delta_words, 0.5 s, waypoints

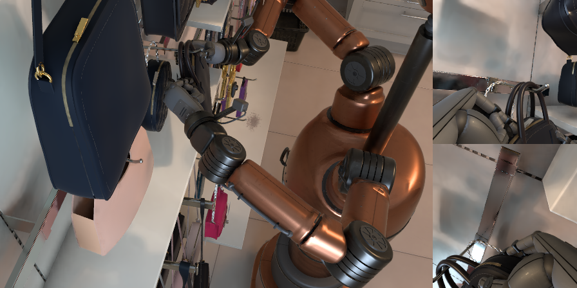R -29 842 824, -26 -47 -84, -96 5 27, 29, tips 20 15 104, 16 57 106, 4 57 106, -9 58 102. L -35 811 723, 9 35 93, 89 39 -23, 0, tips 17 -37 67, 16 -31 101, 5 -36 63, -9 -34 55. Camera 2023, 3 82 57, 100 -3 0

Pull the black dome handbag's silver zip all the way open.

R right 1 down 3 near 3 tipaway 0 close 14t497532490i501479492m500489496r499496499 L right 6 down 5 away 18 tipnear 1 cw 1t500500500i496481507m500500500r501501500
